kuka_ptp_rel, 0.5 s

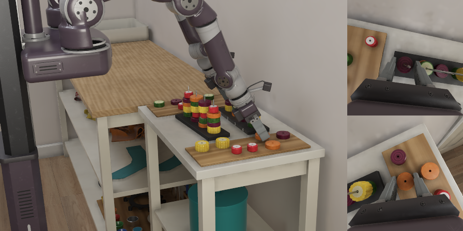R joints -3 63 41 54 -130 10 -35, 592 -197 31, 48 -12 -87, -23 -97 0, 45. L joints -13 70 17 71 -139 10 -29, 609 92 62, 50 0 -86, 2 -100 0, 48. Torso joints 901. Base. Camera -131 -1592 638, 28 90 -33, 95 -31 -4

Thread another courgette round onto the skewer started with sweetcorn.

R: PTP_REL {A1 -2.61, A2 -16.20, A3 2.17, A4 12.22, A5 0.35, A6 -2.12, A7 -3.29}
R: GRIP(41.8)
L: PTP_REL {A1 2.19, A2 -17.55, A3 6.67, A4 12.76, A5 -1.89, A6 1.99, A7 3.81}
L: GRIP(54.3)
